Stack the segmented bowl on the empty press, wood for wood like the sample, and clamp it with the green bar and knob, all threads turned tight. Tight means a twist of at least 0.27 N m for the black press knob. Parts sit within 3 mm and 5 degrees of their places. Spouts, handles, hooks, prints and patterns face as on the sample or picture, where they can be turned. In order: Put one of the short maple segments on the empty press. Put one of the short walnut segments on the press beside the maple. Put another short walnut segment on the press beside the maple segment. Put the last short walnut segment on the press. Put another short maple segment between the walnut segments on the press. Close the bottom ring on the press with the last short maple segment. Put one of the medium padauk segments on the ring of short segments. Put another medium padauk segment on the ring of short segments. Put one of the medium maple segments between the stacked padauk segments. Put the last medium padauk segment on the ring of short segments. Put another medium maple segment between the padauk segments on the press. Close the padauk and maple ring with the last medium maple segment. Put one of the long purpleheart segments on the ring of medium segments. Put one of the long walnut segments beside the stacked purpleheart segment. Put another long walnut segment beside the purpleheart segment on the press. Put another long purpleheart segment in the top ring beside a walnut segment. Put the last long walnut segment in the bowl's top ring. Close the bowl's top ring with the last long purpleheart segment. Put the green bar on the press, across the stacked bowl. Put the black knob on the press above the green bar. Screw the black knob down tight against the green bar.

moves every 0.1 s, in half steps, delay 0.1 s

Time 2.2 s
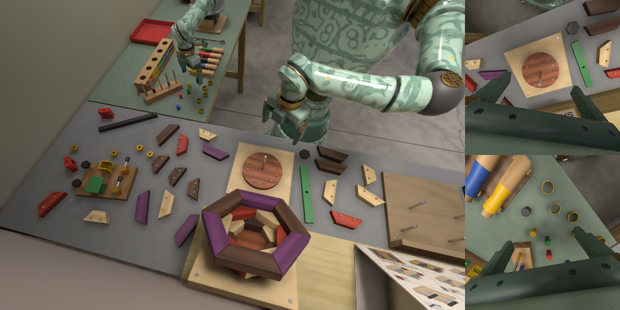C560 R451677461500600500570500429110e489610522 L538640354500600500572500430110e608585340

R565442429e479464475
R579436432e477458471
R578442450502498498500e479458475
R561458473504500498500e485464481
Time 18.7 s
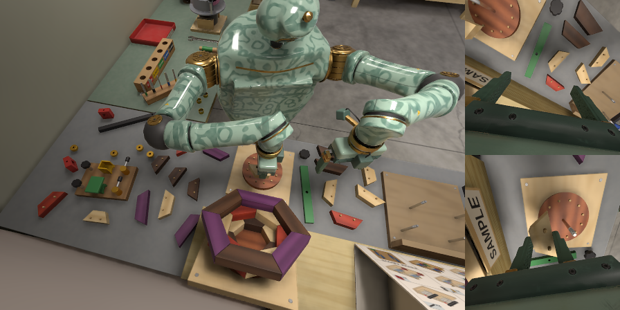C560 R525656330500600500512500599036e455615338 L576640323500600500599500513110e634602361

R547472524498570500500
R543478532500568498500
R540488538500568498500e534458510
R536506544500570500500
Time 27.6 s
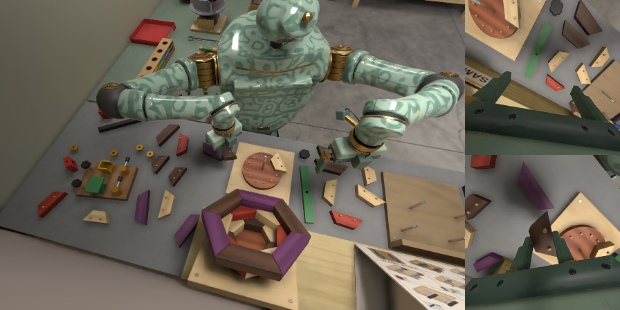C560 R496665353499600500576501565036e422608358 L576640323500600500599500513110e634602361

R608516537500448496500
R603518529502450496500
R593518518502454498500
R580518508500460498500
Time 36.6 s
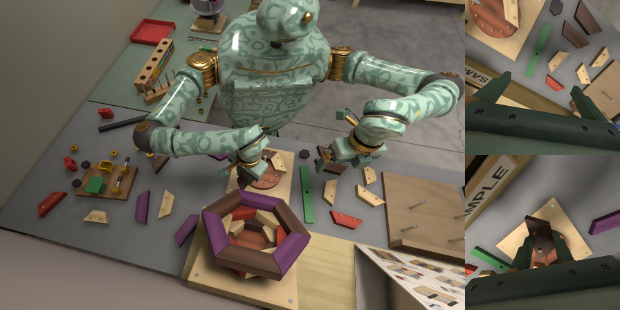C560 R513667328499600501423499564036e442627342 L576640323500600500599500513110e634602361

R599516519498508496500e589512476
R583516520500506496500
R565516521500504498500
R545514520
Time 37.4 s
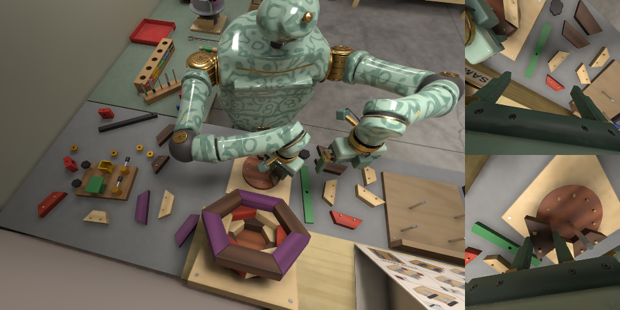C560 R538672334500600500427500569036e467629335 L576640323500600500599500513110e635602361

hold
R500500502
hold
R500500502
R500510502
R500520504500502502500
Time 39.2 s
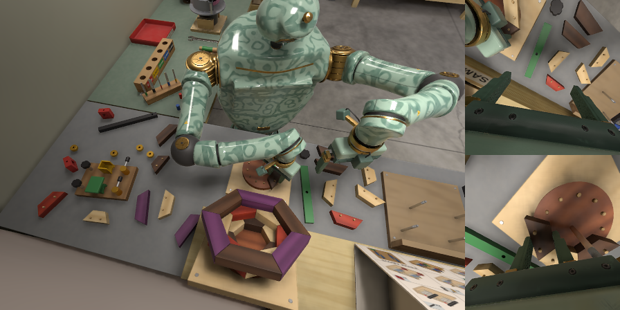C560 R538681335499600500428499569036e467635335 L576640323500600500599500513110e635602361

R500500502500500500510
R500500502500500500509
R500498500
hold
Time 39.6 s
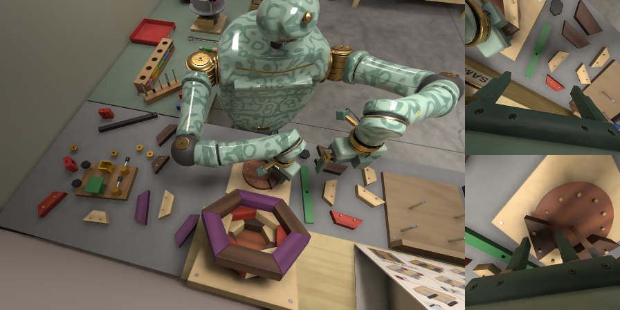C560 R538682335499600500428499569045e467635335 L576640323500600500599500513110e635603361

hold
hold
R500496502
R500494502
R500488502
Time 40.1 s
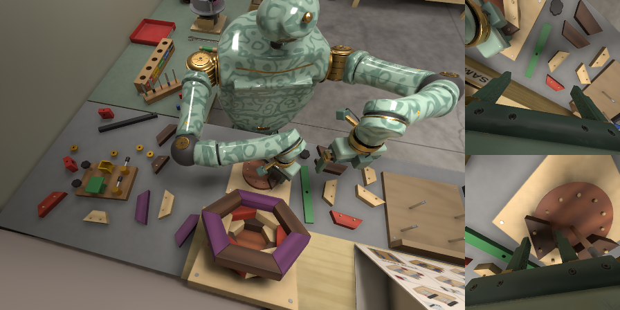C560 R538681335499600500428499569045e467635335 L576640323500600500599500513110e635602361

R500476502e500488500
R498450500e500468500
R500418500e502438500
R492398502e496420502
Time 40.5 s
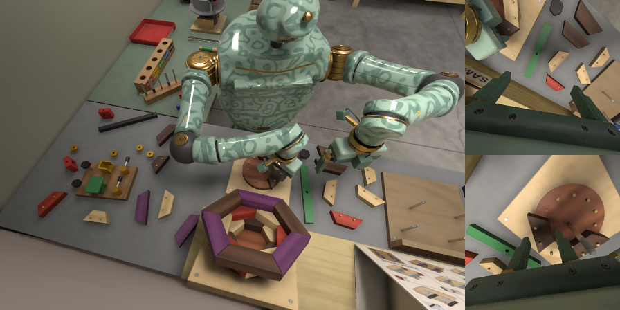C560 R538673335499600500428499569045e467631335 L576640323500600500599500513110e635602361

R482388503500498500500
R452404508500496500500
R413438516500494500500
R387474521500494500500
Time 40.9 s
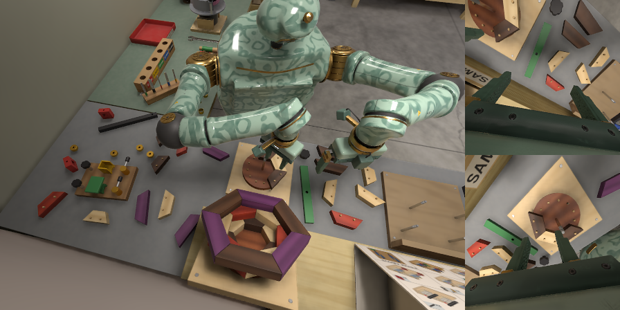C560 R531652336500600500426500568045e463614337 L576640323500600500599500513110e635602361

R377498522500494502500
R375512522502492502500e382522545
R375520522502492502500e381536555
R377524522500494502500e389538565
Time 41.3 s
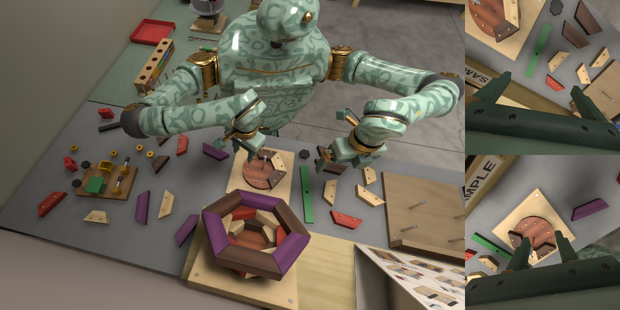C560 R505651341500600500423501564045e438613345 L576640323500600500599500513110e635602361

R377526522500494502500
R377530522502492502500
R377532524502492502500
R377534524502494502500
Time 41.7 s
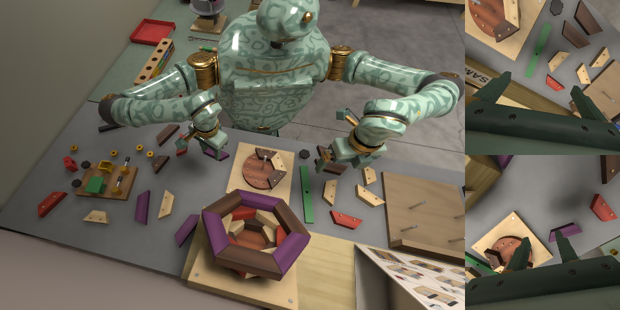C560 R479657345501600500419501559045e415622362 L576640323500600500599500513110e635603361

R379534522500494502500
R379536522500492502500
R379538522502492502500
R387538523502494502500
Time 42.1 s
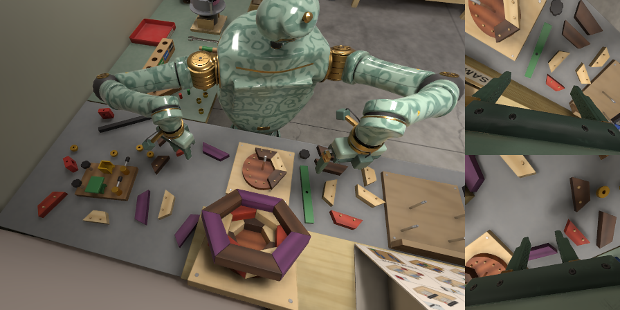C560 R453664350501600500416501555045e399627390 L576640323500600500599500513110e635603361

R395538521500494502500
R409536518500494502500
R427534515500494502500
R450532510e502502538
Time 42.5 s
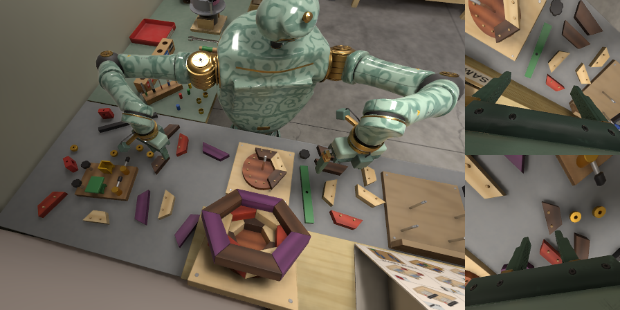C560 R432673354501600500414501551045e395624414 L576640323500600500599500513110e635602361

R472528507500498502500
R486520503
R496510502
R500504500
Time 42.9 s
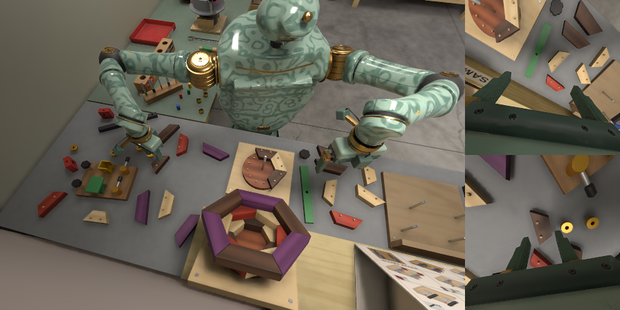C560 R426678355500600500413500550045e395625420 L576640323500600500599500513110e635602361

hold
hold
hold
R500510502 L508498504500502498500
R500524502 L520500509500504498500
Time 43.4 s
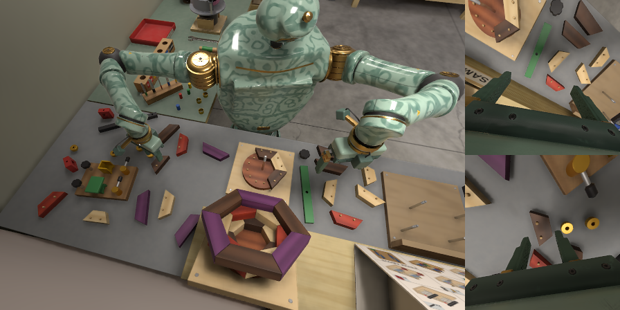C560 R426679355500600500413500550045e395625420 L576640323500600500599500513110e635602361

R500534502 L537514516500506496500
R502540502 L553534522500508494464
R502538502 L561548525500510492500
R500530502 L565556525500510492500
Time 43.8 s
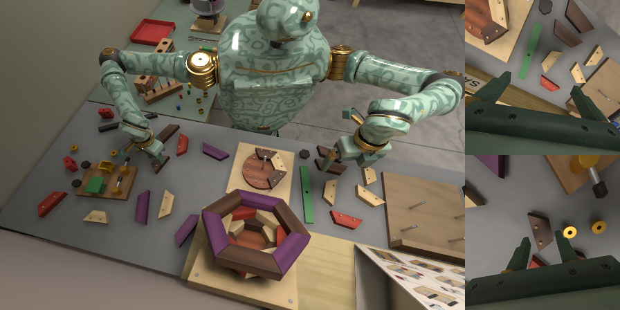C560 R426686355500600500413500550045e395625420 L583643326503600500600497508101e640605364

R500520502 L563558525500508494500
R500512502500500500460 L563560527500508494500e546548534
R500504500500498500460 L561560525500508494500e544552536
R500500500500500500460 L561562525500508494500
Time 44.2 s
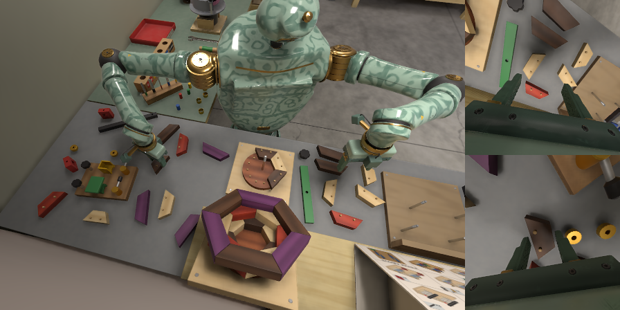C560 R426691355500600500413500550040e395625420 L597656332508600500600492501074e651614372

L561562525500508492500
L559560525500508492500
L555556523500508494500
R500498502 L551552520500508494500
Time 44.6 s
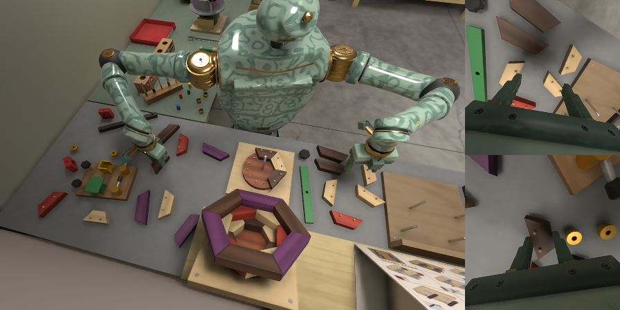C560 R426691355500600500413500550036e395625419 L610670337513599499599487495074e660624381

R502484500 L543544516498506494500
R504466500500502500500 L533534514498506496500
R510436498500512500500 L524524511500504498500
R522412495500526500500e499500486 L516518507500502498500
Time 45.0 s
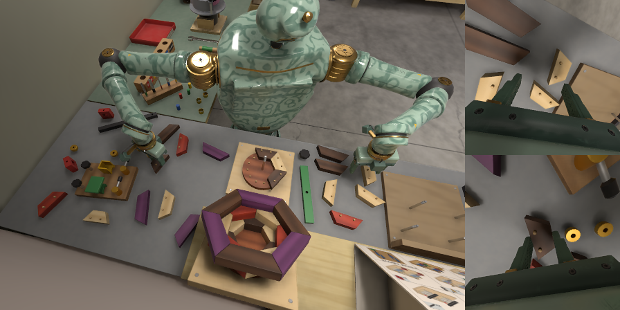C560 R426688355500600500413500550036e395625420 L619679340516599498598484491074e665630389

R546412492500544500500 L508512502500502498500
R567426489500558500500
R581448486500566500500
R589466484500568500500
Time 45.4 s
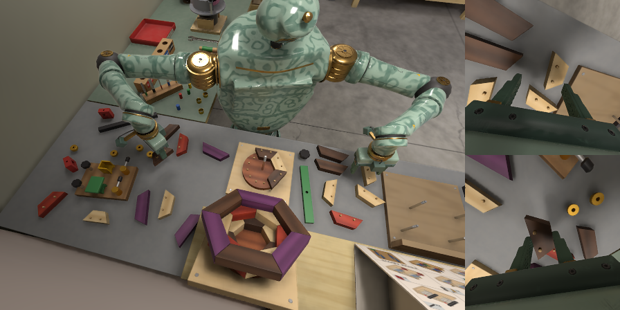C560 R436670354500600500433500574036e395624413 L622683342517598498598483488074e665631391

R593478484500570500500 L500500502
R595486484500570498500
R595494484500568498500e535508393
R597500484500570498500
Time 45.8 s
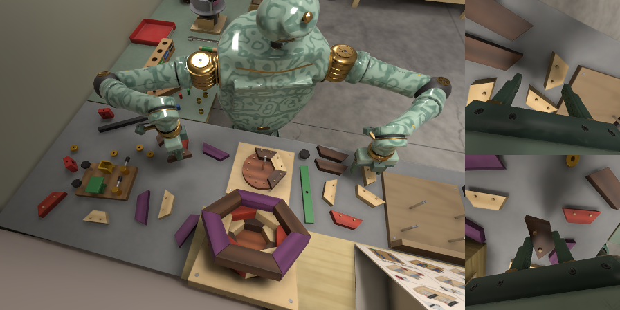C560 R455664350500600500477500597036e398628390 L622683342517598498598483488074e665631391

R597502484498570500500
R597506484498570498500 L500500500
R597508484500568498500
R597510484500568498500
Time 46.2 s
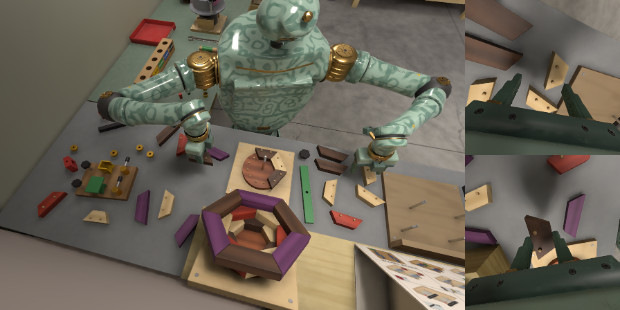C560 R476665346499600500528500596036e410627368 L622683342517598498598483488074e665631391

R597512484498570498500
R595514486498568498500
R587516486500564498500
R577516488500560498500e564492457
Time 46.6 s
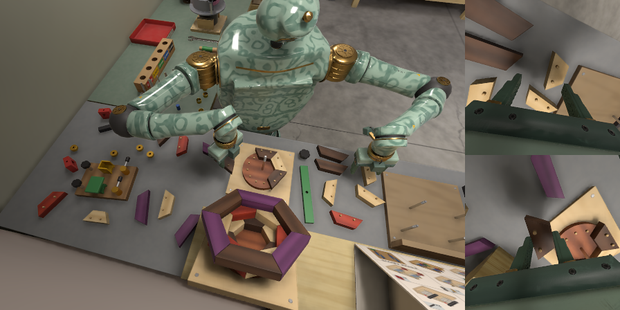C560 R497668343499600500571501570036e426623351 L622683342517598498598483488074e665631391

R561514489498552498500e554498468
R546512492498542498500
R532510495500532498500
R518510497500522498500
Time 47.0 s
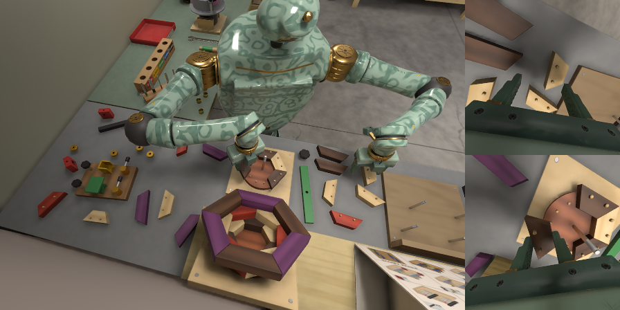C560 R510671341499600500592501539036e439621343 L622683342517598498598483488074e665631391

R508506498500512498500
R502502500
hold
hold
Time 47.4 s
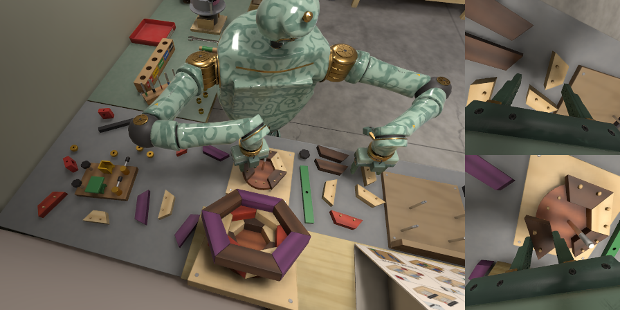C560 R513672340500600500596500529036e441621342 L622683342517598498598483488074e665631391

R500500500
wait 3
R500508502 L510508504
R500518504498502500500 L522520509500498500500
R502522504 L526528509
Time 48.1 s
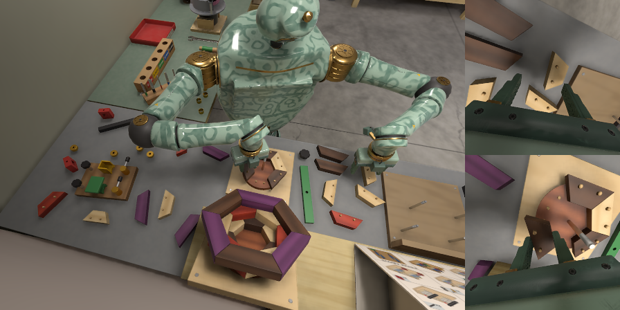C560 R513673340500600500596500529036e441622342 L623683342517598498598483488074e666631392

R504520502 L522532507498498502500
R504518502 L514530505
R502512502 L508526502500500500500
R500508502 L504518500
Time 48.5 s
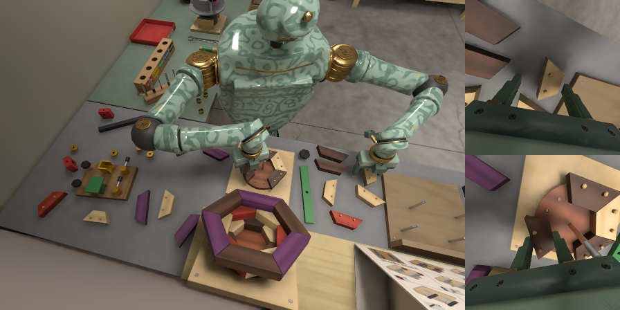C560 R514678340500600499596500528036e442625342 L627690343517599498598483490074e667634397

R500508502 L502510500500500500483
R500508502
R500508500 L498500502500500500469
R500506500 L494498502500500504500
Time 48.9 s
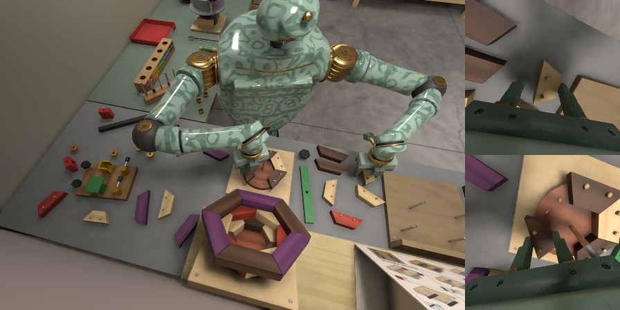C560 R514680340500600499596500528036e442626342 L628693343517599498598483490057e667635397

R500504500 L492496502500500510500
R500502502 L488492501501500516500
L486492503503500520500
L486494501501500518500
